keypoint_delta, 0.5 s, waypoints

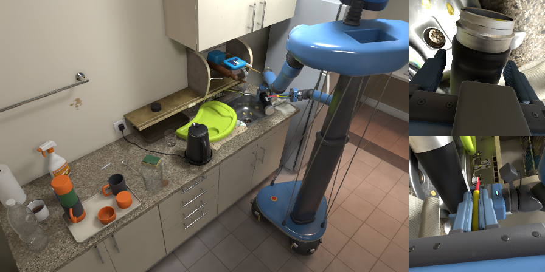R 573 1193 1868, -99 12 9, -12 -99 1, 11. L 472 1271 1947, 0 100 0, 100 0 8, 94. Base. Camera 2167, 0 65 76, 100 0 0

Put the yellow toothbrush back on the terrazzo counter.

R512496489500493500504515513 L497429477496493529534507498 B500500500
